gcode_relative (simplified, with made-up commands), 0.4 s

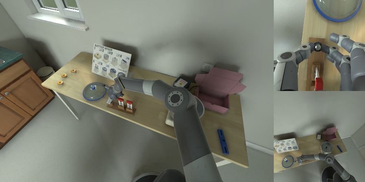R 221 784 107, -17 45 -88, 87 48 8, 13, tips 0 -23 177, 30 33 178, 0 12 175, -30 32 178. Base. Head 48 51. Camera -9 213 908, 42 47 -78, 74 -67 0

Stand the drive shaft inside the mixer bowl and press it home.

G91 G1 X0.0 Y0.0 Z0.0 A0.0 B0.0 C0.0 S0.0
M100 (thumb) 0.0 14.0 -7.8
